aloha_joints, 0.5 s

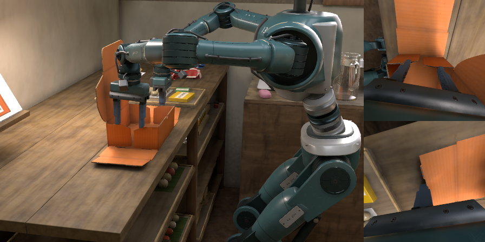R joints 102 36 -124 88 102 -64 44, 512 -219 25, 1 0 -100, -2 100 0, 0. L joints 99 38 -106 91 96 -79 -46, 508 187 88, 2 1 -100, 99 -12 2, 69. Torso joints 318. Base. Camera 31 1606 552, 21 -93 -30, -98 -22 1
[1.721, 0.663, -1.844, 1.584, 1.668, -1.382, -0.795, 0.62, 1.788, 0.633, -2.162, 1.529, 1.779, -1.120, 0.775, 0.00, 0.318, 0.000, 0.000, 0.000]

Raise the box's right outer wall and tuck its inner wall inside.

[1.696, 0.660, -1.857, 1.579, 1.664, -1.364, -0.798, 0.64, 1.839, 0.553, -2.094, 1.543, 1.826, -1.198, 0.857, 0.00, 0.317, 0.000, 0.000, 0.000]
